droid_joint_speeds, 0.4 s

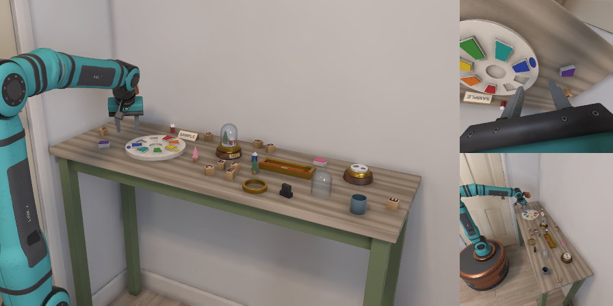R joints -4 -6 112 14 53 -35, 661 83 82, 36 22 -91, -53 85 0, 49. Camera -723 -836 662, 86 34 -38, 37 -93 1

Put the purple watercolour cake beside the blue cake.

[-0.37, 0.07, -0.05, -0.30, 0.02, 0.66, 0.55]
